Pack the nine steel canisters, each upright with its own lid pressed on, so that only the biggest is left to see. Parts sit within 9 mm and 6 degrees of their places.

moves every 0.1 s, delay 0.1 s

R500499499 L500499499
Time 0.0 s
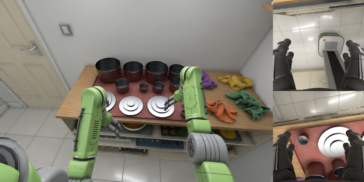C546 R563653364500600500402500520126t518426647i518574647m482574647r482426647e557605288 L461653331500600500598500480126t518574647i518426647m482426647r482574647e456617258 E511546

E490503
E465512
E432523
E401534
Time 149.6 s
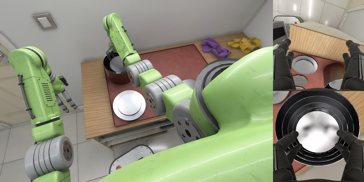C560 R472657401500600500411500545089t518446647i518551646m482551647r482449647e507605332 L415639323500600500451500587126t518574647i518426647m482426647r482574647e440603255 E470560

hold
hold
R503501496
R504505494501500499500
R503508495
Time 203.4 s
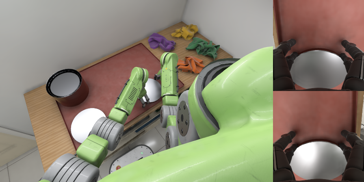C560 R545689371501600500535500406108t518438647i518562646m482563647r482434646e539632294 L505690345500600500430500572109t518562647i518438647m482437647r482566646e475618275 E470560

R497499496r500506501 L502497500r500493501
Rm500498500r500507501
Rr500507502 Lm500502500r500492502
Rr500508502 Lr500492502
Lm500503500r500491502
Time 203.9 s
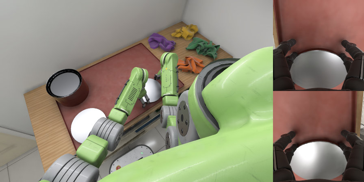C560 R545689371501600500535500406108t518438647i518562646m482563646r482435646e539632294 L505690345500600500430500571109t518563647i518438647m482436646r482565646e475618274 E470560

R496496497r500509502 L502493500m500503501
R496490497 L502487500m500504501r500490502
R496480497m500497501r500509502 L501477501
R495471497m500496501 L500469501r500489502
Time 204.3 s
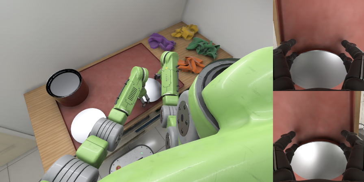C560 R545686371501600500535500406108t518438647i518562646m482564646r482436646e539631294 L505687345500600500430500571109t518562647i518438647m482436646r482565646e475618274 E470560

R490464496r500509501 L495461500m500505501
R484459496r500510501 L489456500r500489502
R475460497m500495501 L481457500m500506501r500488502
R467465496499500501500 L473462500
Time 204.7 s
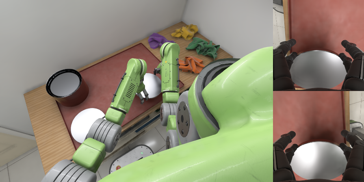C560 R540669371501600501535501406108t518438647i518562646m482564646r482436646e538625295 L499670345500600501430500571109t518563647i518438647m482436646r482564646e472616273 E470560

R460472494499502501500r500510502 L464469500500502500500m500507502
R456479493499503501500m500494501r500511502 L459476501500504500500r500488503
R453485493499503501500 L456483501500505500500m500508502r500487503
R452489493500503501500 L455487501500504500500
